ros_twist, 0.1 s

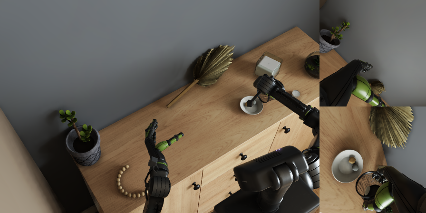R 494 -506 887, -23 -57 -79, 97 -7 -23, 72, tips 15 5 124, 21 92 125, 4 93 125, -13 89 122, -27 86 110. L 440 81 1163, 37 -93 3, -91 -36 18, 96, tips 15 12 123, 21 -106 124, 4 -106 125, -13 -107 122, -28 -104 102. Camera -197 469 2373, 50 -28 -82, -53 -85 -3

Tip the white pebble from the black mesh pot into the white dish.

right_twist: {linear: {x: -0.003, y: 0.002, z: -0.024}, angular: {x: -0.24, y: 0.03, z: 0.02}}
right_gripper: {position: 0.057}
right_thumb: {thumb_x: 0.000, thumb_y: 0.000, thumb_z: 0.000}
right_index: {index_x: 0.000, index_y: 0.000, index_z: 0.000}
right_middle: {middle_x: 0.000, middle_y: 0.000, middle_z: 0.000}
right_ring: {ring_x: 0.000, ring_y: 0.000, ring_z: 0.000}
right_little: {little_x: 0.000, little_y: 0.000, little_z: 0.000}
left_twist: {linear: {x: 0.000, y: 0.000, z: 0.000}, angular: {x: 0.00, y: 0.00, z: 0.00}}
left_gripper: {position: 0.096}
left_thumb: {thumb_x: 0.000, thumb_y: 0.000, thumb_z: 0.000}
left_index: {index_x: 0.000, index_y: 0.000, index_z: 0.000}
left_middle: {middle_x: 0.000, middle_y: 0.000, middle_z: 0.000}
left_ring: {ring_x: 0.000, ring_y: 0.000, ring_z: 0.000}
left_little: {little_x: 0.000, little_y: 0.000, little_z: 0.000}
